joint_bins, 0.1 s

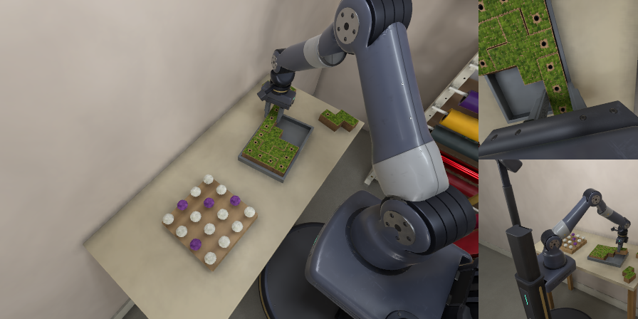R joints 28 60 71 8 53 48, 526 -223 55, -2 14 -99, 99 15 0, 38. Torso joints 540. Base. Camera 228 332 770, 33 -40 -86, -78 -63 -1

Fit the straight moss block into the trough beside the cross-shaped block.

130 128 127 132 131 124 65 128 128 128 128
